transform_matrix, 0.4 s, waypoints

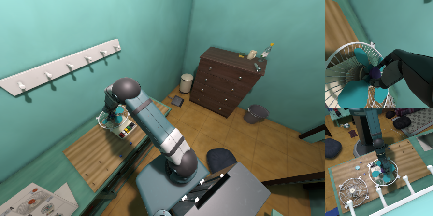R 676 191 955, 15 -20 -97, 82 57 1, 23, tips 15 20 124, 15 74 125, 6 44 73. Base. Camera 5 132 1666, 54 -35 -77, -54 -84 0
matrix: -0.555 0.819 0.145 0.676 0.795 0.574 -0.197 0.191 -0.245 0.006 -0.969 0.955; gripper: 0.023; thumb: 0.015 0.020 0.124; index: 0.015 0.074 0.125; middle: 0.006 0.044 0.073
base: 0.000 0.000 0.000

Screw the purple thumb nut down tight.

matrix: -0.481 0.873 0.086 0.676 0.861 0.488 -0.141 0.190 -0.165 0.006 -0.986 0.956; gripper: 0.008; thumb: 0.017 0.043 0.119; index: 0.018 0.051 0.119; middle: 0.006 0.044 0.069
